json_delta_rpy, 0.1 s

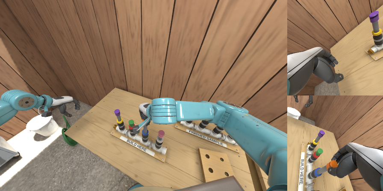R 380 -67 291, 1 0 -100, 99 17 1, 22, tips 15 27 124, 21 64 125, 4 64 125. L 530 324 257, 2 0 -100, -89 46 -1, 36, tips 15 -21 125, 21 -72 126, 4 -73 126. Base. Camera 122 -14 701, 72 -13 -68, -17 -98 0

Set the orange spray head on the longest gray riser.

{"right": {"rotation": {"roll": 0.2, "pitch": 0.0, "yaw": -0.2}, "grip": 0.08, "thumb": {"thumb_x": 0.4, "thumb_y": -4.5, "thumb_z": 1.0}, "index": {"index_x": 0.2, "index_y": 3.1, "index_z": 1.4}, "middle": {"middle_x": -0.1, "middle_y": 1.3, "middle_z": 0.6}}}
